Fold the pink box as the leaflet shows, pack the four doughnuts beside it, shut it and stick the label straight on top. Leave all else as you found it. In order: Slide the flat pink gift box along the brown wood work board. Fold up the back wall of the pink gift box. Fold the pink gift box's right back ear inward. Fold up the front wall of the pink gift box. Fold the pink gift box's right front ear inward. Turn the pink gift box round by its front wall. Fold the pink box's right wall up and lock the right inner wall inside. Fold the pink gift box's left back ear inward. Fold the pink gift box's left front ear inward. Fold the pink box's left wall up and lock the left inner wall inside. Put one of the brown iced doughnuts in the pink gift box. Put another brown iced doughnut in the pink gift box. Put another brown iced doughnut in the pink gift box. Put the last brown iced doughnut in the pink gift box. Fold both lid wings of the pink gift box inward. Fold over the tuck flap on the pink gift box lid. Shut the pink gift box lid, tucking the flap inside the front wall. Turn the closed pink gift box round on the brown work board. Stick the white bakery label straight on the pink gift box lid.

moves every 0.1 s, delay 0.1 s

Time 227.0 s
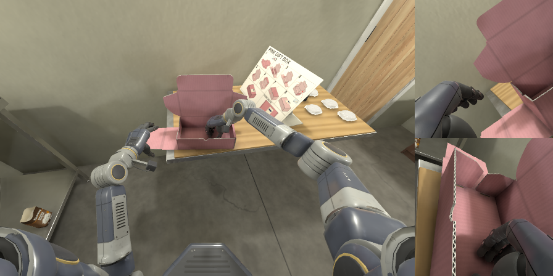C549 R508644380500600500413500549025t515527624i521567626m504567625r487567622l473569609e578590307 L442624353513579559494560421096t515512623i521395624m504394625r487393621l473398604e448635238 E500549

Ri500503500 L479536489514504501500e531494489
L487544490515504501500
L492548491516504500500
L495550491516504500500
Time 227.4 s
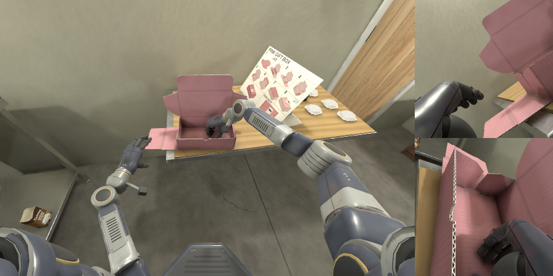C549 R508645380500600500413500549026t515527624i521568625m504567625r487567622l473569609e578590307 L435640349517565574490576436096t515512623i521394624m504394625r487393621l473399604e464633234 E500549

L495539493513502501500
Ri500501501 L497519497507500501500
hold
Ri500501501
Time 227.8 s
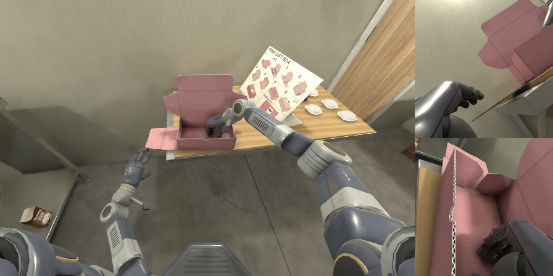C549 R508645380500600500413500549026t515527624i521567625m504567625r487567622l473569609e578590307 L433653347518553583489585449096t516512623i521394624m504394625r487393621l473398604e465633235 E500549

hold
hold
hold
hold
Ri500501500
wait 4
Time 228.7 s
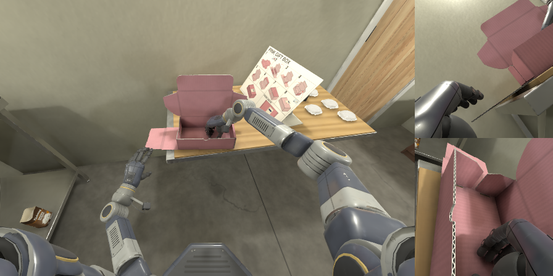C549 R508645380500600500413500549026t515527624i521567626m504567625r487567622l473569609e578590307 L433653347518553583489585448096t515512623i521394624m504394625r487393621l473398603e465633235 E500549

Le495501497
hold
L500507501502500500500e492501497
Rt500502499 L500519503504499499500
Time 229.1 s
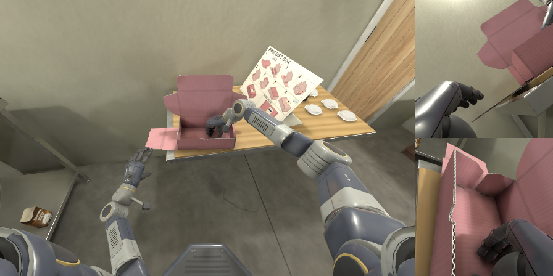C549 R508645380500600500413500549026t515527624i521567625m504567625r487567622l473569609e578590307 L433653347518553583488585449096t515512623i521394624m504394625r487393621l473398603e463633234 E500549

L501527505506498498500
Ri501500500 L501529505507498499500
L501524511506498499500
Rt500505500i500498500m500499500 L500513522505499499500
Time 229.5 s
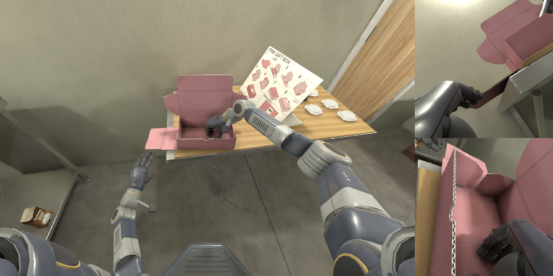C549 R508645380499600500413499549026t515526624i521567625m504567625r487567622l473569609e578590307 L434664349517544588491590456096t516512623i521394624m504394625r487393621l473398603e458634235 E500549

Rt501511498i499494499m500497499 L499501522l499498499
Rt501518495i499490497m500495498 L498491513
Rt501519495 L503479504495499499500
Rt501514497i500497499m500498500 L507467500489498496500
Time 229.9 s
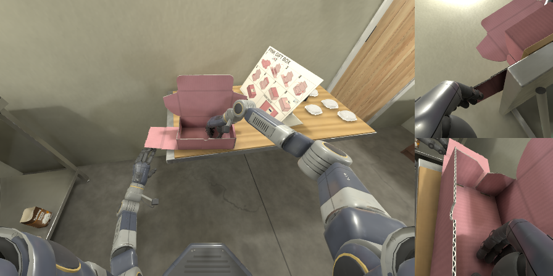C549 R509645379500600500413500549015t516532623i521560623m504563624r487567622l473569609e578590307 L434663357517542589492591459096t515512623i521394624m504394625r487393621l472396602e448635239 E500549

Rt499490503i501509503m500504502 L508464499488497494500
Rt499482505i501513504m500508503 L509470500490497494500
Rt499479505i501515504m500509504 L511476502492498494500
Rt499481504i500514503m500507503 L511478503492498494500m500498500
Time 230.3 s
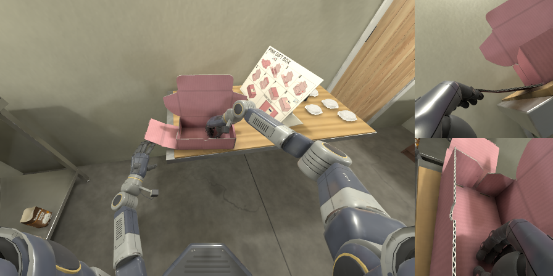C549 R508645380499600501413499549013t516536622i521561624m504565624r487567622l473569609e578590307 L437650357518555582501583444096t516512623i521395624m504395625r487393621l472396602e458634233 E500549

Rt499481503i500511502m500505502 L513478504492498493500m500499500
Rt499483503i500509502 L518478504492498493500
Rt499485502i500506501 L521478505491499493500i501498499
Rt499487501i500503501 L522478506491498492500
